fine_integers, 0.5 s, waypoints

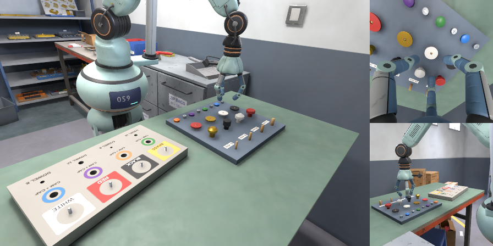R 412 266 105, 0 0 -100, -13 99 0, 52, tips 0 -35 146, 29 17 147, -29 17 147. Base. Camera 922 -316 383, -70 53 -47, 59 81 4
41205,26646,10455,1977,-31344,16,5201,0,-3451,14640,2907,1713,14650,-2909,1712,14650,0,0,0

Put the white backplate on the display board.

41214,26836,5373,2387,-31404,53,5372,0,-3494,14647,2997,1778,14665,-2998,1778,14665,-1,-4,0
